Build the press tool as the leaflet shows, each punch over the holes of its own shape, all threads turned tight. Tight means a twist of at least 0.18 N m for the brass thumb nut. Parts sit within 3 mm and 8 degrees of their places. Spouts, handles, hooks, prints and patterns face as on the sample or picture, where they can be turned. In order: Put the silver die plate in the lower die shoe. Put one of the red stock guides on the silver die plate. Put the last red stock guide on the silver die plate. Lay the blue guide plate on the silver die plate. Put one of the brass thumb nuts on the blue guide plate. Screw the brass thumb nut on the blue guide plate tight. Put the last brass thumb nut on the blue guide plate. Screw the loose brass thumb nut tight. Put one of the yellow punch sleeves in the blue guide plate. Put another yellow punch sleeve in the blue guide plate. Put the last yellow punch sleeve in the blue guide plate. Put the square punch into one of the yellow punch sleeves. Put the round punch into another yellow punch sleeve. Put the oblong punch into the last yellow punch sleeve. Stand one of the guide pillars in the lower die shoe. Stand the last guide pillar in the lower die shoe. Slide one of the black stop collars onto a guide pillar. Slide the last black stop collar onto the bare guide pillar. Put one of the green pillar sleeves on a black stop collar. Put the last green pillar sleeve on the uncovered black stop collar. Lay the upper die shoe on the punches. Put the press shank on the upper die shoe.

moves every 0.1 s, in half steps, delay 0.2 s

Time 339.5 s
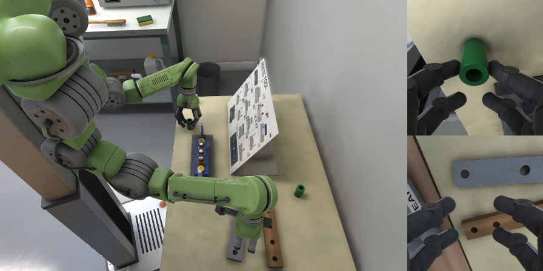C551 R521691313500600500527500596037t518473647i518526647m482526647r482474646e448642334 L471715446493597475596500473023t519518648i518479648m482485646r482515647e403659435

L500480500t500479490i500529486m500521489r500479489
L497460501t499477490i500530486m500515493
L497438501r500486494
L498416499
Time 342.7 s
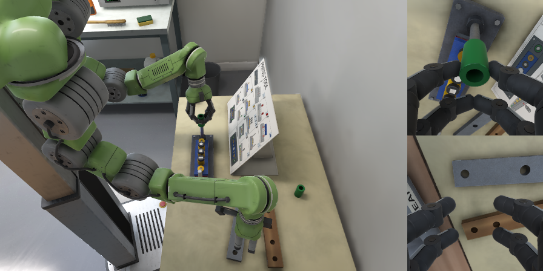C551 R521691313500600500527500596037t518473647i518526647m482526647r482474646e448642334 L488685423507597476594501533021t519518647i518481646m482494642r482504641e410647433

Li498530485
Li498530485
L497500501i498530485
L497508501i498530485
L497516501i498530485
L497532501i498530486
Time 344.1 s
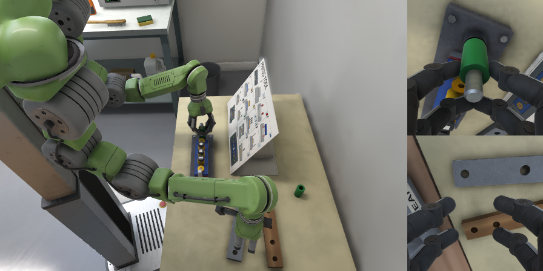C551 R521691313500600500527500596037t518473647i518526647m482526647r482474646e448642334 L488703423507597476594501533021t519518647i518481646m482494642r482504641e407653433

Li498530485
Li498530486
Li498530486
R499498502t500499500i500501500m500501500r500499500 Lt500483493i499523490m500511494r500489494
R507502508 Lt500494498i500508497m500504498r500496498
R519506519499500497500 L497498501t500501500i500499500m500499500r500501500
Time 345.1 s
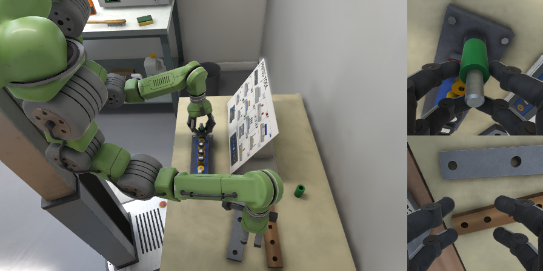C551 R528693318502600499527500596039t518473647i518527647m482527647r482473647e451643335 L488703423508597476594501533026t519520647i518478647m482492642r482506642e407654433

R589524576498500487500 Lt500506500i500494500m500488503r500514503
R589524576498500487500e559490522 L497498501t500504500i500495500m500487504r500514504
R589524576499500486500e559488525 L497490501i500499500m500490503r500511504e500496500
R589524576499500486500 L497482501i500502500r500507502
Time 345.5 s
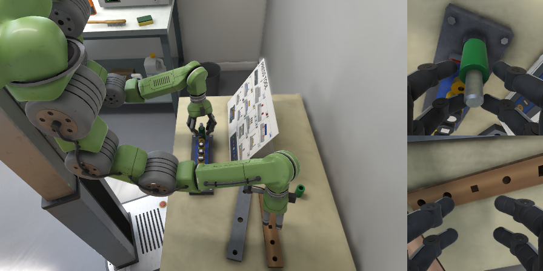C551 R549699335510599496526501596039t518473647i518527647m482527647r482473647e465644339 L488703423508597476594501533037t519526647i518473647m482481645r482518644e407653433

R587524575499500486500 L498464499
R585522575499500486500 L499448502m500498500
R578522566498500487500 L496440512502502501500
R567518558498500490500 L496440525504506502500r500501500
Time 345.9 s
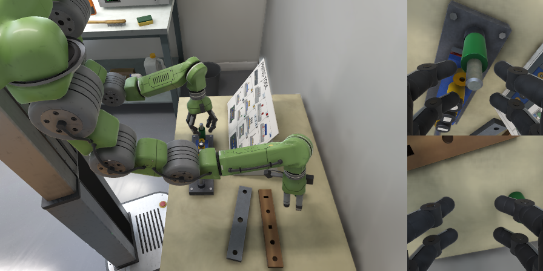C551 R566704350518598495527501596039t518473647i518527647m482527647r482473647e476642344 L488698423508597476594500533036t519526647i518474647m482476646r482524646e407652433

R546510540500500491500 L494460546506510501500
R528504524499500493500 L490488570511514501500
R510502510 L489516589515520501500
L489534603518522500500
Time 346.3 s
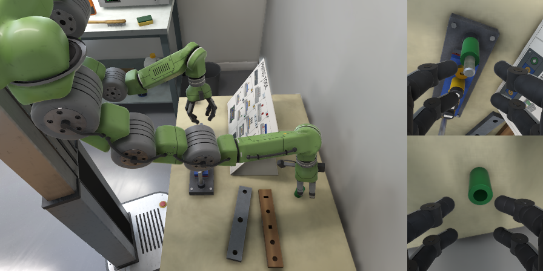C551 R580708361523597493527500596039t518473647i518527647m482527647r482473647e489635350 L488688431506598480596500528035t519526647i518475647m482475646r482525647e409648434

L488544609518522500500
L488546607517524502500
L491540597516522504500
L492536584514518503500
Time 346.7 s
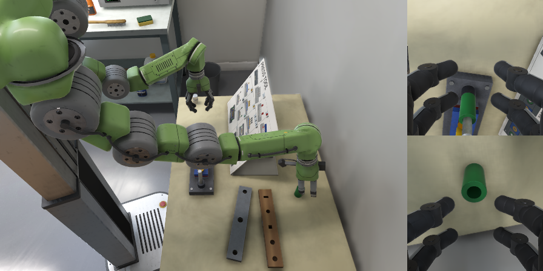C551 R581708361525597493527500596039t518473647i518527647m482527647r482473647e490634351 L485697456502600491600498509035t519526647i518475647m482475646r482525647e411647437

L494526558512512502500
L496516534509506500500
L496506516
L498500504503502499500
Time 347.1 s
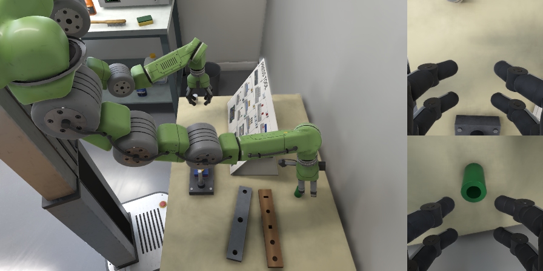C551 R581708361525597493527500596039t518473647i518527647m482527647r482473647e490634351 L484702469500600499600500500035t519526647i518475647m482475646r482525647e413647440

hold
R497498501
hold
hold
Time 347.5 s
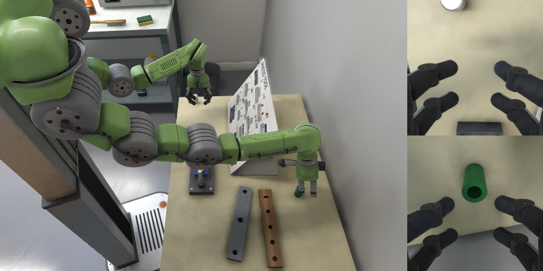C551 R581708361525597493527500596039t518473647i518527647m482527647r482473647e490634351 L484703470500600500600500499035t519526647i518475647m482475646r482525647e413648440

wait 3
R496502498
R496510498
R496520498
R496528498
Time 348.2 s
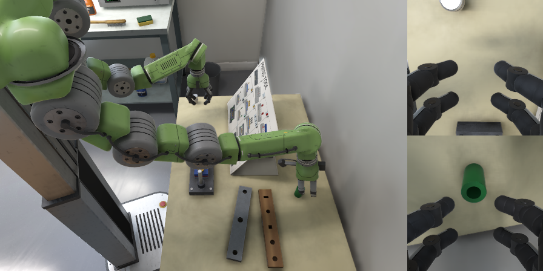C551 R581708361525597493527500596039t518473647i518527647m482527647r482473647e490634351 L484703470500600500600500499035t519526647i518475647m482475646r482525647e413648440

R496524498501502498500
R496516500
R497506501
L498498499
